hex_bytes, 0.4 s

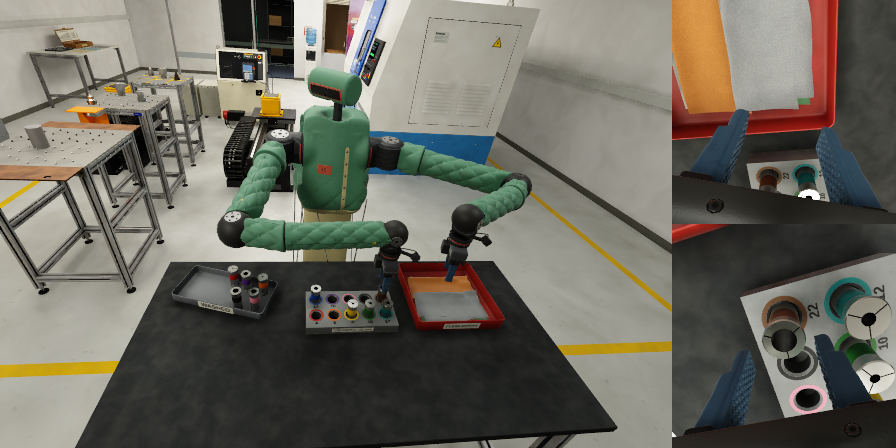R 224 780 813, 0 100 0, 5 0 -100, 49. L 422 690 786, 0 100 -1, -22 -1 -98, 56. Base. Camera 1747, 4 56 83, 100 -7 0

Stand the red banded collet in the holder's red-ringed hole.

47C76E6E18027F88008D37F68017FB8008008007DB800800800
